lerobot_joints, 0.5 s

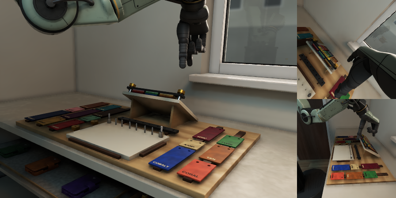R joints 48 33 85 27 -90 -41, 585 -406 247, 0 0 -100, 100 0 0, 76, tips 20 -10 148, 20 117 150, 8 52 90, -14 48 80. Torso joints 762. Camera -167 -533 277, 93 31 -20, 32 -95 3
{"j1.pos": 48.0, "j2.pos": 32.5, "j3.pos": 84.7, "j4.pos": 26.6, "j5.pos": -90.4, "j6.pos": -41.4, "grip.pos": 66, "thumb_x.pos": 19.7, "thumb_y.pos": -10.0, "thumb_z.pos": 148.4, "index_x.pos": 20.0, "index_y.pos": 117.0, "index_z.pos": 150.1, "middle_x.pos": 7.8, "middle_y.pos": 52.5, "middle_z.pos": 89.8, "ring_x.pos": -13.6, "ring_y.pos": 48.4, "ring_z.pos": 80.3, "t1.pos": 761.8}

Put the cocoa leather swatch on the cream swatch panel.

{"j1.pos": 41.0, "j2.pos": 23.7, "j3.pos": 95.3, "j4.pos": 20.8, "j5.pos": -85.8, "j6.pos": -27.9, "grip.pos": 41, "thumb_x.pos": 19.7, "thumb_y.pos": 10.6, "thumb_z.pos": 148.7, "index_x.pos": 20.0, "index_y.pos": 96.5, "index_z.pos": 142.1, "middle_x.pos": 7.7, "middle_y.pos": 52.5, "middle_z.pos": 89.6, "ring_x.pos": -13.1, "ring_y.pos": 48.7, "ring_z.pos": 80.0, "t1.pos": 761.8}
